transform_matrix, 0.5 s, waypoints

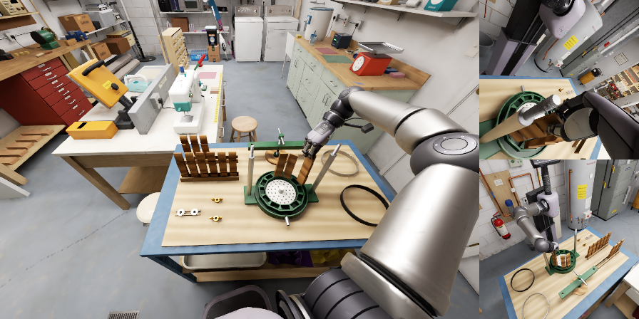R 440 -375 1093, -1 0 -100, -23 97 0, 5, tips 11 31 105, 18 49 103, 3 49 107, -8 34 56. Base. Head -16 47. Camera 127 -25 1500, 65 -18 -73, -27 -96 0
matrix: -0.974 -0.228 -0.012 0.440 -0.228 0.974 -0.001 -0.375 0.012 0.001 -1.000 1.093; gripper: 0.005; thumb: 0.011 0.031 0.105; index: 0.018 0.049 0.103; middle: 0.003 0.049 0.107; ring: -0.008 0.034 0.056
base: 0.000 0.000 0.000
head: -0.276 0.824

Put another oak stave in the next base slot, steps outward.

matrix: -0.966 -0.259 -0.004 0.450 -0.259 0.966 -0.004 -0.370 0.005 -0.002 -1.000 1.077; gripper: 0.000; thumb: 0.014 0.044 0.101; index: 0.017 0.042 0.101; middle: 0.003 0.044 0.105
